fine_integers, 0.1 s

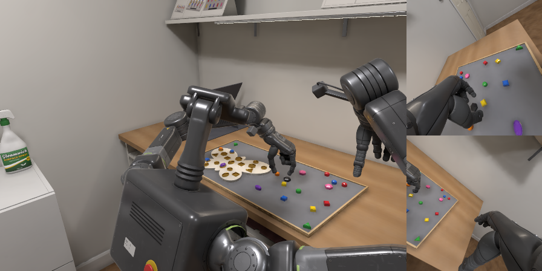R 436 -276 245, 0 0 -100, 100 0 0, 96, tips 15 -12 123, 21 106 124, 4 106 125, -13 107 122, -28 104 102. L 550 38 63, 0 1 -100, -48 88 1, 20, tips 15 -23 124, 15 -72 126, 6 -44 74, -10 -40 66, -21 -39 60. Base. Camera -215 -515 561, 58 73 -36, 77 -63 -6
43551,-27648,24492,-22201,-22213,28,9600,1496,-1204,12306,2111,10565,12424,395,10633,12532,-1254,10668,12163,-2815,10435,10223,55030,3771,6343,7743,-30443,-120,2022,1495,-2263,12409,1499,-7187,12553,644,-4384,7381,-972,-3997,6553,-2131,-3905,5977,0,0,0

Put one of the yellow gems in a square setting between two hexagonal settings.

43548,-27660,24455,-22201,-22207,36,9600,1492,-1200,12307,2112,10562,12425,393,10631,12533,-1256,10666,12164,-2816,10434,10224,55336,2796,4689,8254,-30319,2,2063,1507,-2231,12486,1498,-7191,12515,630,-4313,7365,-975,-3997,6501,-2103,-3920,5949,-3,4,0
